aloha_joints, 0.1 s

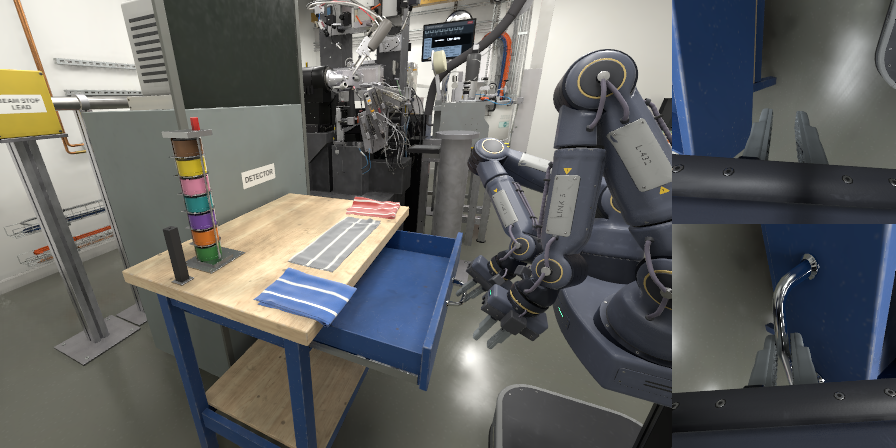R joints -4 73 37 125 -123 80 47, 391 -9 715, 59 -7 -80, 80 -7 59, 12. L joints -42 46 -53 149 -34 -31 -53, 333 199 751, 43 -5 -90, -90 -2 -43, 22. Torso joints 426. Base. Camera 377 822 1247, 42 -83 -37, -90 -44 -3
[-0.740, 0.798, -0.933, 2.594, -0.589, -0.546, -0.932, 0.20, -0.067, 1.280, 0.653, 2.189, -2.145, 1.394, 0.816, 0.11, 0.426, 0.000, 0.000, 0.000]

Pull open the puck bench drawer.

[-0.740, 0.798, -0.933, 2.594, -0.589, -0.547, -0.932, 0.20, -0.064, 1.281, 0.661, 2.204, -2.137, 1.394, 0.837, 0.08, 0.426, 0.000, 0.000, 0.000]
